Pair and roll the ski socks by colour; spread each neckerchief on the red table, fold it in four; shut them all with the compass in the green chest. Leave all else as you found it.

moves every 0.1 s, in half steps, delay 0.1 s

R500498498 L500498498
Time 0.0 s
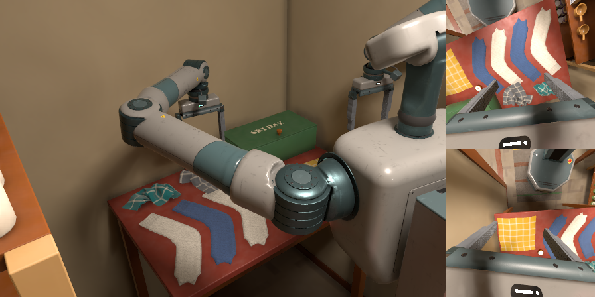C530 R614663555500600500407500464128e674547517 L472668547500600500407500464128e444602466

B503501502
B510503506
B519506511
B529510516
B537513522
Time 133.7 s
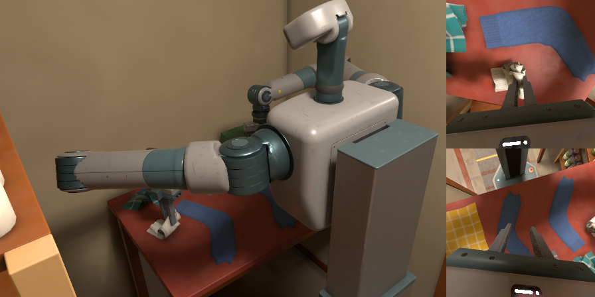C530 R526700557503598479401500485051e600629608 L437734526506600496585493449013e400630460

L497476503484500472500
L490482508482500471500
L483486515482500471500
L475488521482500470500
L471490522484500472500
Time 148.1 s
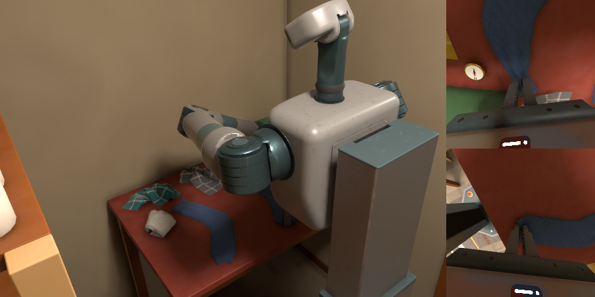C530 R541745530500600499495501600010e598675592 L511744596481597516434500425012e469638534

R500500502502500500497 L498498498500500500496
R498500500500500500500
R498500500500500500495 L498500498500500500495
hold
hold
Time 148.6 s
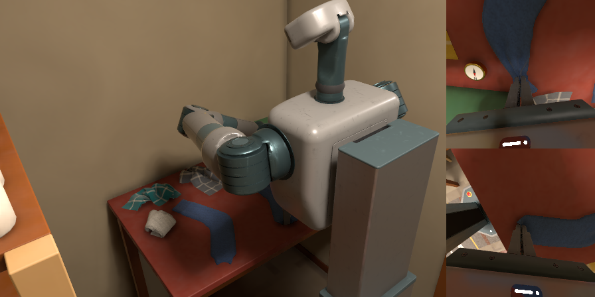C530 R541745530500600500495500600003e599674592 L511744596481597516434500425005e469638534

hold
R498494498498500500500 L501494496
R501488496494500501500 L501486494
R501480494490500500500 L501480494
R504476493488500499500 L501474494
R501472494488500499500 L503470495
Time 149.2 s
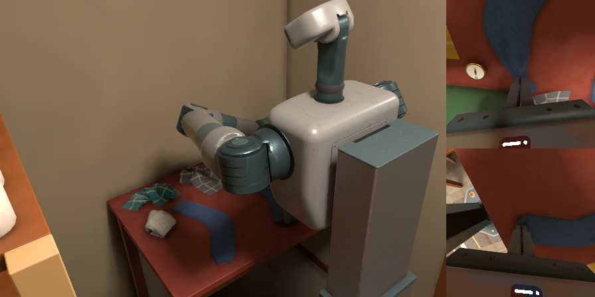C530 R542743530500600496495504600003e600673593 L511742596481597516434500425005e468637534

R501468494486500499500 L501466494
R499460496484500499500 L501460494
R499454496482500498500 L497452495
R495442495482500500500e515456524 L497442493
R495432493480500500500 L493432494
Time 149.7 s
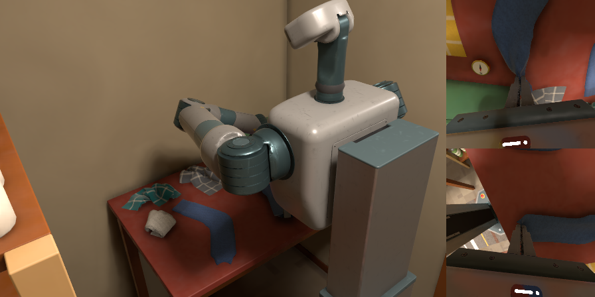C530 R542735530501599486495514599003e603669596 L511735595481597516434500425005e467632534

R491424492478500499500 L491424492
R492422490478500497500 L490420492
R488424489480500498500 L490424488
R486430487482500498500 L486430489
R485444486486500499500 L484442488
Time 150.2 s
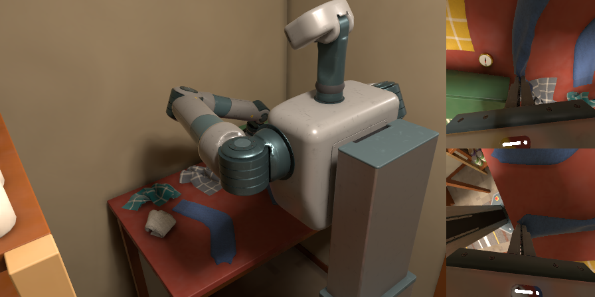C530 R540720529501596472495528596003e605660600 L510720594481597517434500425005e462622533

R485456486488500499500 L485456486
R479472483 L479470485
R474482480 L474480480
R465488474502500500500 L465488474
R455490470e431498495 L455490470
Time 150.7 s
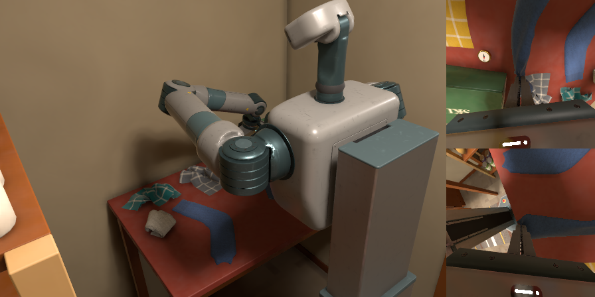C530 R537713526501594466496534594003e601656601 L506712592481597516434500425005e457615531

R446492464504500501500 L444492463
R439494460504500501500 L439492460
R434494457506500501500 L434492455498498500500
R432494455506500501500 L432494455e439486460
R430494454506500501500 L430494454e439486458
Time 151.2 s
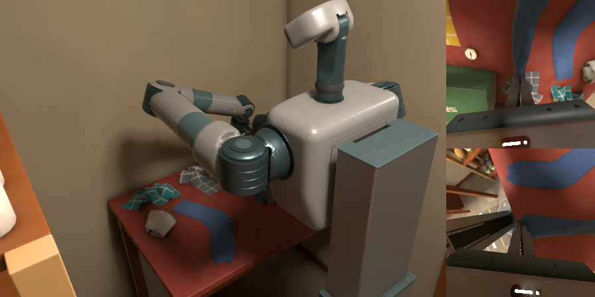C530 R524712519501595469495531595003e585657600 L494711584481597516434500425005e447613525

R430494454506500501500 L432494455500500500500e442484457
R434494455508500502500 L434494455
R439496458508500500500 L439496458
R446496464508500500500 L446496464
R455498470506500501500 L456498468
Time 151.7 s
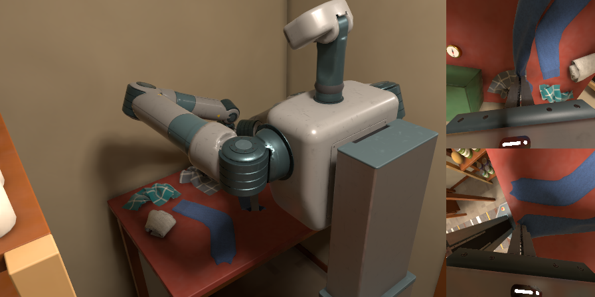C530 R511711510501596473495527596003e564657593 L480710575482597516434500425005e435609516

R464508476506500501500 L465506474
R474518480506500501500 L472516480
R477530483506500501500 L479530483
R479538483506500501500 L479538485
R477540483506500501500 L477540483
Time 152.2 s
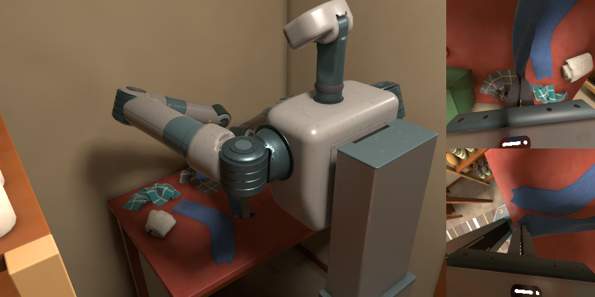C530 R504714506501597477495523597003e554658588 L474712571481597516434500425005e428610510

R474536480508500502500 L474538480
R470534477508500502500 L470534477
R469532475508500502500 L469532475
R465534474508500502500 L467532474
R467534474508500502500 L465534474
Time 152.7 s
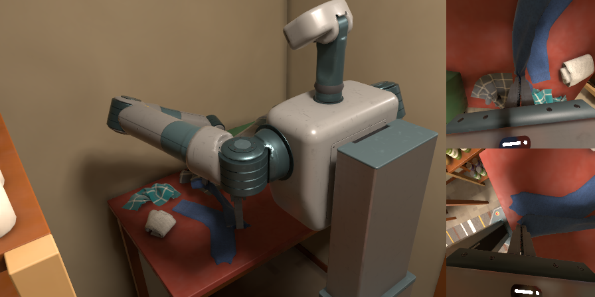C530 R498722501501598483495518598003e547662582 L467721567481597516434500425005e424615507

R465536474510500502500 L465536474
R465538474510500502500 L465538474
R465540474510500500500 L465540474
R465540474508500500500 L465540474
R468540477508500502500 L466540476e486520481
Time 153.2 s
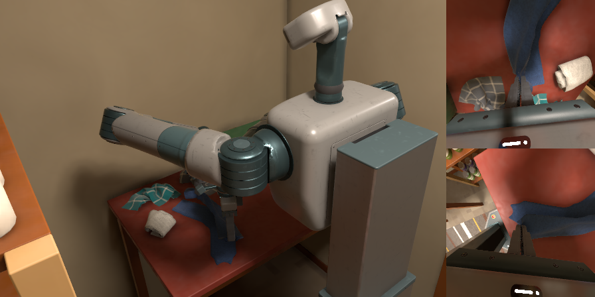C530 R490730496501599489495511599003e539665573 L460729562482597516434500425005e420620501

R471538482508500502500 L474538480e487518483
R479536485 L481536486
R484534488506500501500 L485534486
R488530491506502501500 L488532491
R489528494 L490532492
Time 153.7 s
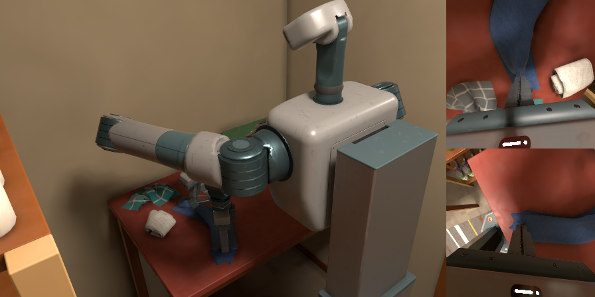C530 R485738493501600493495507600003e533669566 L454737558482597516434500425005e417624497

R493526492504500501500 L491528494
R495522495504500501500 L495522495
L498512498
L500506498
hold
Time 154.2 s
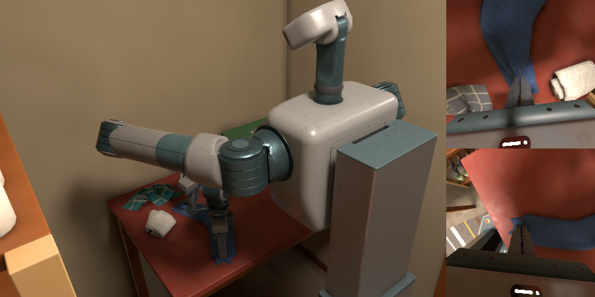C530 R483743491500600496495504600003e532671563 L452742557481597516434500425005e417628496

hold
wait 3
R504498501 L506498501
hold
hold
R504500501
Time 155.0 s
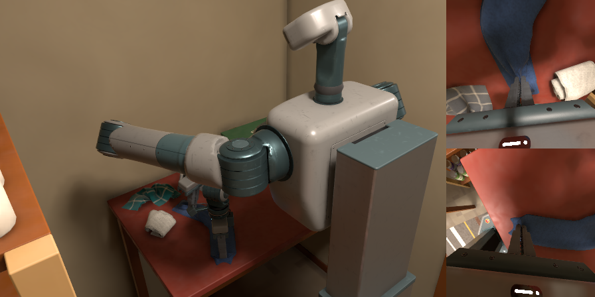C530 R483743492500600496495504600003e532671563 L452743557481597516434500425005e417628496

hold
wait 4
L502500498
L502500498500500500510
L502500498500500500503
hold
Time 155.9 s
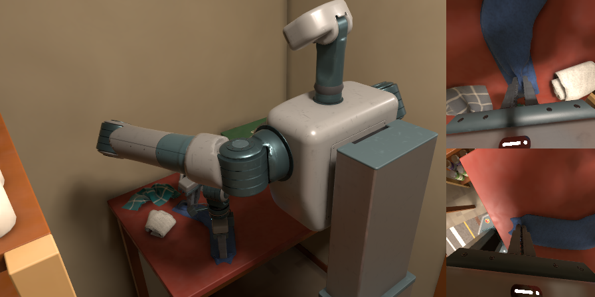C530 R483743492500600496495504600003e532671563 L453743557482597516434500425015e417629497

hold
L502498498500500500512
hold
hold
hold
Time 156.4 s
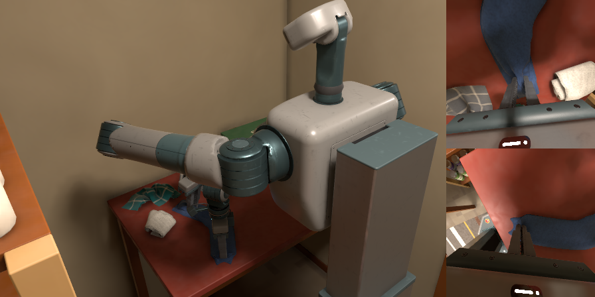C530 R483743492500600496495504600003e532671563 L453743557482597516434500425019e417629496

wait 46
L502498500500500500515
hold
hold
hold
L502498498500500502513
hold
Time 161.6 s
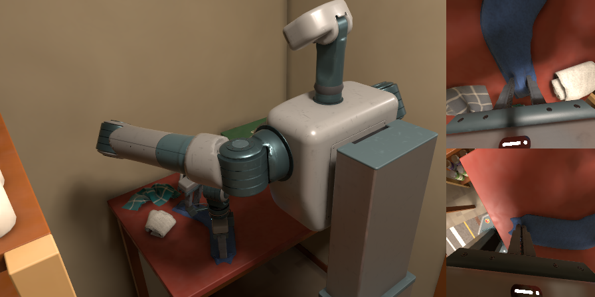C530 R483743492500600496495504600003e532671563 L453743557482597516434500425034e417629496

L504498499500500500506
hold
hold
L502492500
L500486500500498500500
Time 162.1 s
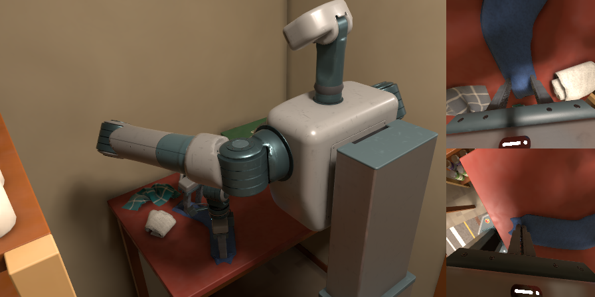C530 R483743492500600496495504600003e532671563 L453743557482597516434500425053e417629496

L500474500500496500500
L498464500498494500500
L498454502498494498500
L496450501497492497500
L495450503497490497500
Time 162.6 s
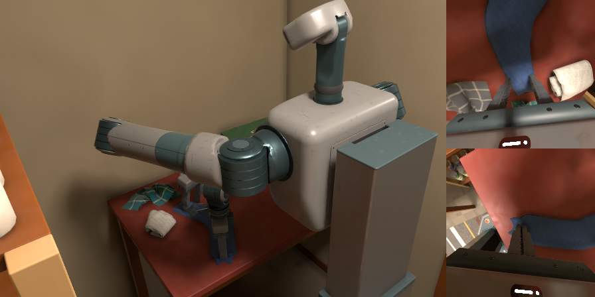C530 R483743492500600496495504600003e532671563 L452738557482597515436500423053e416625496

L495452503497488497500
L495456503498488498500
L495460503498486498500
L495462505498482498500
R502496500 L492464507497478497500
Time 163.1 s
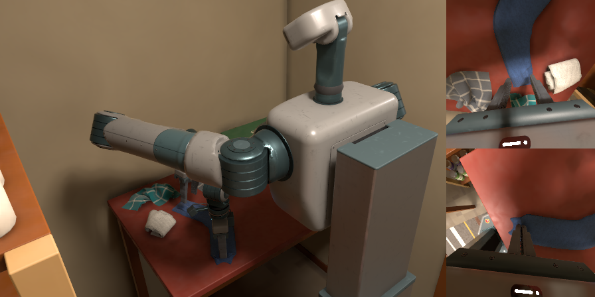C530 R483743492500600496495504600003e532671563 L451729558483598512443500418053e415620494

R502494500 L492464509497474495500
R502490502496500501500 L490464510497470495500e502480502
R503484503492500500500 L489462512499468496500
R503478505488500499500 L487464512499464496500
R503474507486500499500 L489464512499462496500
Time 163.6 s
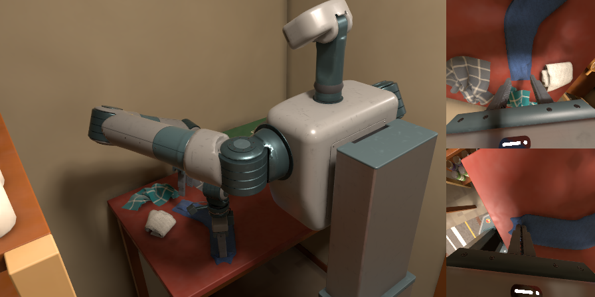C530 R483742492500600495495505600003e533670564 L448721560484599507459500409053e415615494

R500472508482500500500 L487464514499458496500
R502474509480500500500 L487464514499456496500
R502478511480500500500 L485466513499456494500
R502484511478500499500 L487464514499454494500
R501488513476500499500 L484464515499452494500
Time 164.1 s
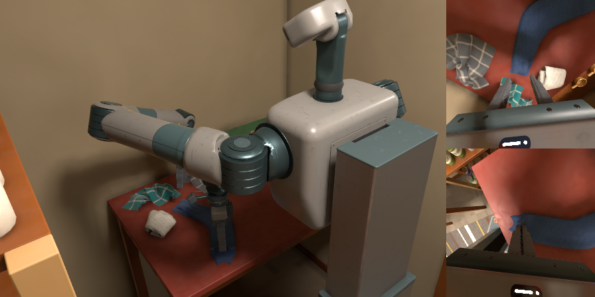C530 R483738494501599484495516599003e538669569 L445715562486599502484500401053e415613494

R501492516471500500500 L484466515499452494500
R502492519469500500500 L484466517501452494500
R501492523467500499500 L484466515501452496500e503488503
R501492523467500499500 L484466515501452496500e503490503
R502494521467500499500 L484468515501452496500e505488505
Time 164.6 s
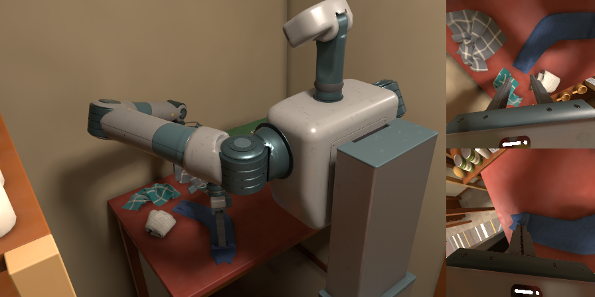C530 R483736497502594466495534594003e547672575 L442709565491600498518500402053e415611494

R502496521469500500500 L484470515503452495500
R502498521471500500500 L484470515503454495500
R502502519471500500500 L485472513503454495500
R502506519474500498500 L487474514503456497500
R502508519474500498500 L487474512503458497500
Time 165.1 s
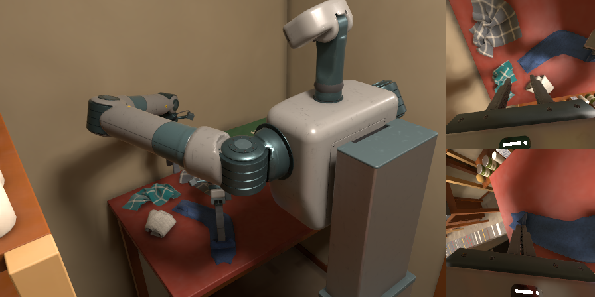C530 R483735501503584446496554584003e556676578 L438703569495600497550500413053e415609494

R500510518474500498500 L489476512502462498500
R502512519476500499500 L489476512502464498497
R501512516477500501500 L492478510502468498500
R503512515480500500500 L492480509504470499500
R501510513482500500500 L492482507504474499500
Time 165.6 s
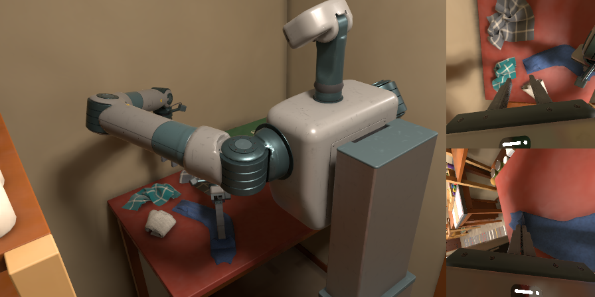C530 R482738506504572430496570571003e561681577 L435698572498600498574500433050e415607493

R502508511484500499500 L493484505502478498500
hold
L500494502
L502496500500498500500
hold
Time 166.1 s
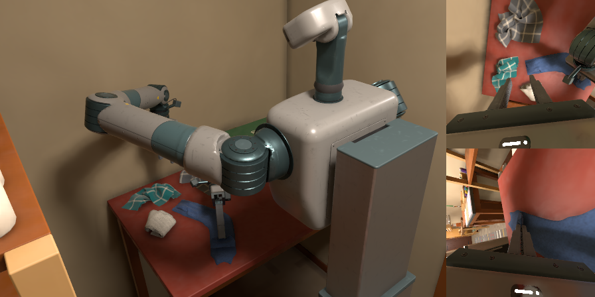C530 R482739508504564423497577564003e562684575 L433695573500600500583500444050e414606493

hold
L502498498
hold
R502498500500500502510
R502498500500500500506
R502496500502500500500
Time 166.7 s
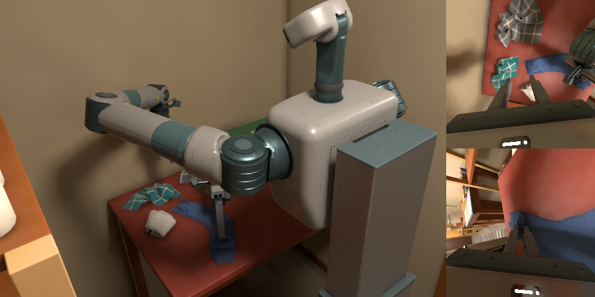C530 R482739508504564423496577564013e562684575 L433695573500600500583500444050e414606493

R502496502504500501506
R503494507506500501508
R501496513508500502500
R502496521510500500500
R500496529514500501500
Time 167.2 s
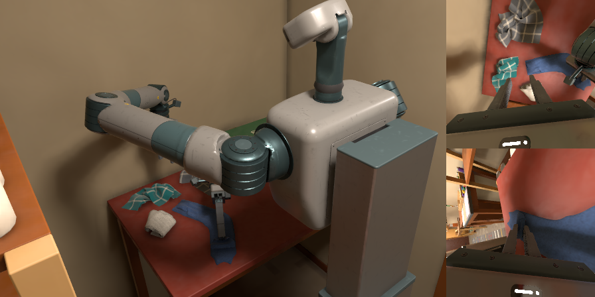C530 R482739509504566425496575566016e563683576 L433695573500600500583500444050e414606493

R501498533518500500500
R502498529522500501500
R502492521524500501505
R502484511526500502500
R502472502528500502505
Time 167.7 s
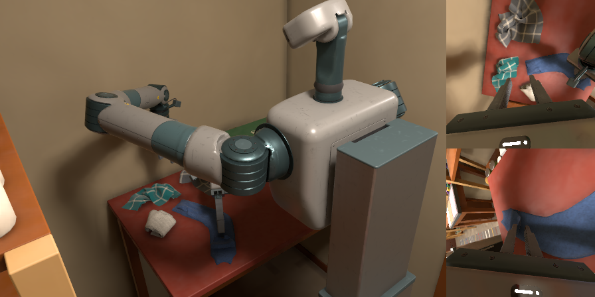C530 R482738515503575434496566575021e562678580 L433695573500600500583500444050e414606493

R502460498532500503500
R503456495534500501504
R502458492534500501500
R503470488533500501500
R502482482530500502500
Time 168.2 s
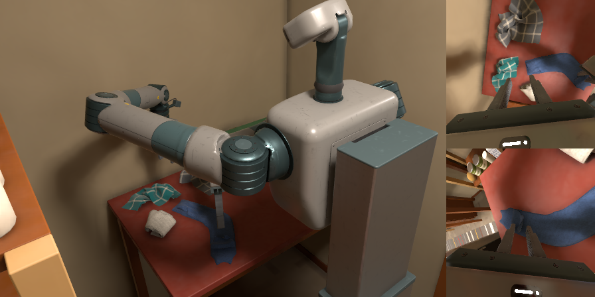C530 R482731515502589455495545589030e557669584 L433695573500600500583500444050e414606493

R504492472529500500504
R504498462529500500500
R505500450529500500500
R504500444530500502500
R505500438528500502503
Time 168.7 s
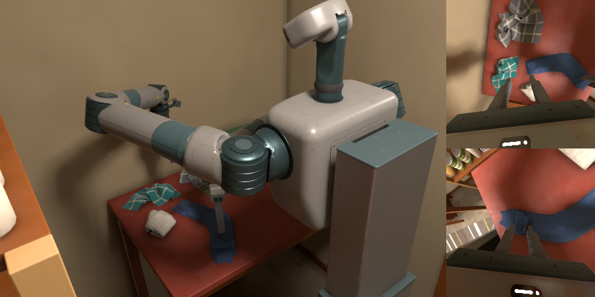C530 R482730509502596472495528596034e547664581 L433695573500600500583500444050e414606493

R506500434526500502500
R506502434524500501500
R506502436524500501500
R504502444520500502503
R504500452518500502500
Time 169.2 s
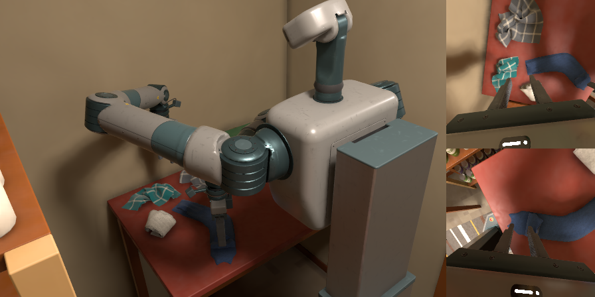C530 R483731495500600493495507600040e533662570 L433695573500600500583500444050e414606493

R505500466512500501500
R504498480
hold
hold
hold
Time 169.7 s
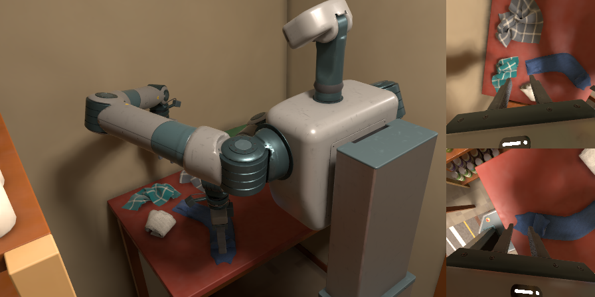C530 R483731489500600500495500600040e526662562 L433695573500600500583500444050e414606493

R503512497
R502526492
R502542490
R502546490
R502546492
R504542493
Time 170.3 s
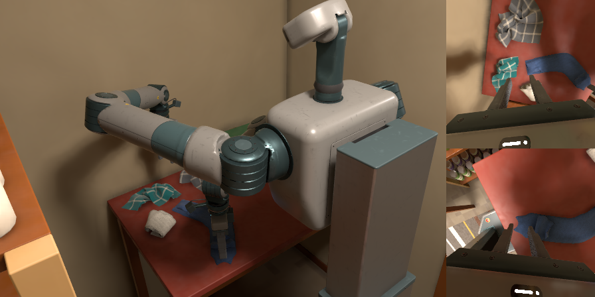C530 R483736488500600500495500600040e527665560 L433695573500600500583500444050e414606493

R503534495
R503526497
R502518498
R502514500
hold
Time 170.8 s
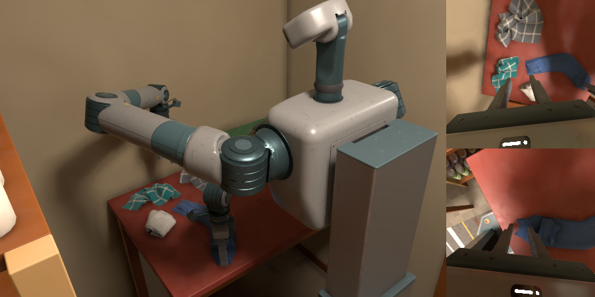C530 R483743487500600500495500600040e528669559 L433695573500600500583500444050e414606493

hold
hold
R503500503500500500496
R503500507500500500492
R502500511
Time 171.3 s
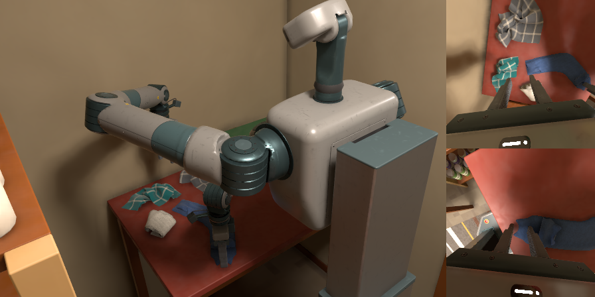C530 R483745487500600500495500600036e528669559 L433695573500600500583500444050e414606493

R501500513500500500494
R502500511
R502500509500500500495
R503500507
R503500507500500500494
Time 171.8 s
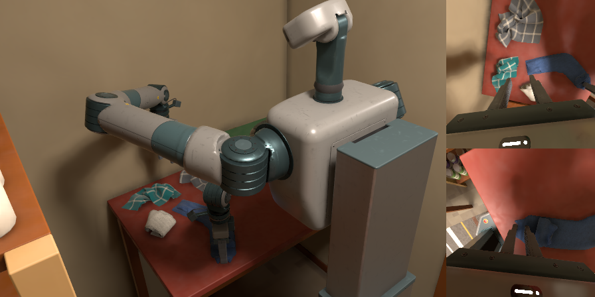C530 R483745489500600500495500600021e529669560 L433695573500600500583500444050e414606493

R501500506
R501500506500500502495
R500500508
R503500507
R503500507500500500500
